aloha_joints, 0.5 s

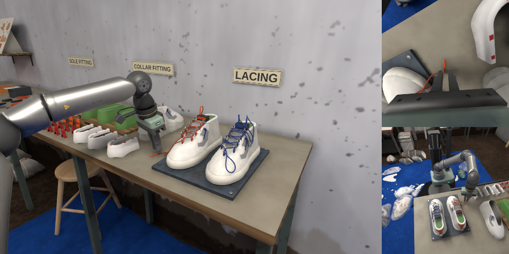R joints -64 52 -93 82 53 86 -3, 588 140 32, 20 -7 -98, 31 95 0, 13. Torso joints 245. Base. Camera 69 -349 374, 77 52 -36, 56 -83 0
[-1.124, 0.914, -1.631, 1.425, 0.931, 1.498, -0.047, 0.12, 0.245, 0.000, 0.000, 0.000]

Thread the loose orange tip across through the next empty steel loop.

[-1.134, 0.945, -1.636, 1.466, 0.955, 1.475, -0.024, 0.12, 0.245, 0.000, 0.000, 0.000]
